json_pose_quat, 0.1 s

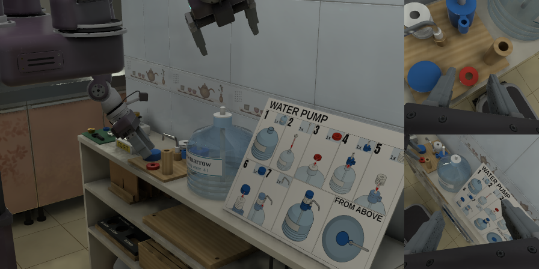R 299 -280 452, 56 39 -73, 80 -48 36, 94. L 386 199 68, 45 -37 -81, -63 -78 1, 52. Base. Camera -337 -1069 583, 56 77 -31, 81 -59 -1
{"right": {"position": [0.299, -0.280, 0.452], "rotation": [0.009, -0.780, -0.508, -0.366], "gripper": 0.094}, "left": {"position": [0.386, 0.199, 0.068], "rotation": [0.104, 0.898, -0.315, 0.288], "gripper": 0.052}, "base": [0.000, 0.000, 0.000]}

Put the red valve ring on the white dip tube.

{"right": {"position": [0.299, -0.280, 0.453]}, "left": {"position": [0.393, 0.195, 0.056]}}
